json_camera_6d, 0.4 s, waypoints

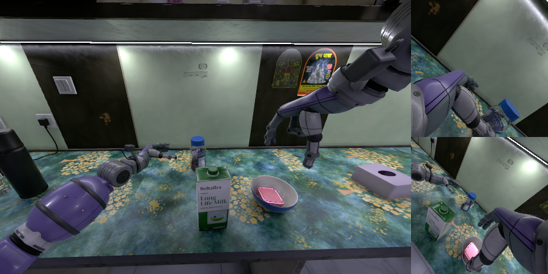R 180 27 302, -1 91 42, -32 -40 86, 82, tips 15 -2 124, 24 95 126, 6 96 125, -10 40 66. L -153 59 595, 86 1 51, 48 35 -81, 96, tips 15 12 123, 21 -106 124, 4 -106 125, -13 -107 121. Camera 1231, 0 -92 -40
{"right": {"position": [0.180, 0.027, 0.302], "rotation": [-0.947, 0.126, -0.296, -0.321, -0.404, 0.857], "gripper": 0.082, "thumb": [0.015, -0.002, 0.124], "index": [0.024, 0.095, 0.126], "middle": [0.006, 0.096, 0.125], "ring": [-0.010, 0.040, 0.066]}, "left": {"position": [-0.153, 0.059, 0.595], "rotation": [0.183, -0.936, -0.300, 0.476, 0.351, -0.806], "gripper": 0.096, "thumb": [0.015, 0.012, 0.123], "index": [0.021, -0.106, 0.124], "middle": [0.004, -0.106, 0.125], "ring": [-0.013, -0.107, 0.121]}}

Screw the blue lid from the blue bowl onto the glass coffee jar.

{"done": true}
